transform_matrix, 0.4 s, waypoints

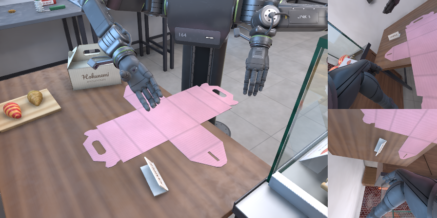R 718 -17 236, 85 46 25, -6 56 -83, 81, tips 13 -10 103, 18 89 104, 3 90 105, -11 90 102, -24 88 86. L 415 230 124, 0 0 -100, -100 0 0, 81, tips 13 10 103, 18 -89 104, 3 -90 105, -11 -90 102, -24 -88 86. Base. Camera 1151 193 539, -76 -26 -60, -31 95 -1
right matrix: 0.520 -0.056 0.852 0.718 -0.691 0.559 0.458 -0.017 -0.502 -0.827 0.252 0.236; gripper: 0.081; thumb: 0.013 -0.010 0.103; index: 0.018 0.089 0.104; middle: 0.003 0.090 0.105; ring: -0.011 0.090 0.102; little: -0.024 0.088 0.086
left matrix: -0.001 -1.000 -0.002 0.415 -1.000 0.001 -0.001 0.230 0.001 0.002 -1.000 0.124; gripper: 0.081; thumb: 0.013 0.010 0.103; index: 0.018 -0.089 0.104; middle: 0.003 -0.090 0.105; ring: -0.011 -0.090 0.102; little: -0.024 -0.088 0.086
base: 0.000 0.000 0.000

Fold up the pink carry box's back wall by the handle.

right matrix: -0.184 0.538 0.823 0.795 0.322 0.824 -0.466 -0.151 -0.929 0.179 -0.325 0.232
left matrix: -0.001 -1.000 -0.001 0.415 -1.000 0.001 -0.001 0.230 0.001 0.001 -1.000 0.124
